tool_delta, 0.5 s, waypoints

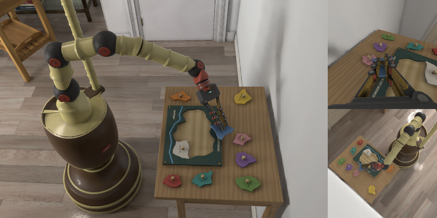R 174 1146 849, 38 56 -74, -89 -1 -46, 13. Camera 1239, -6 77 64, 100 8 0

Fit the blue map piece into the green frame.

R501618512462500524487
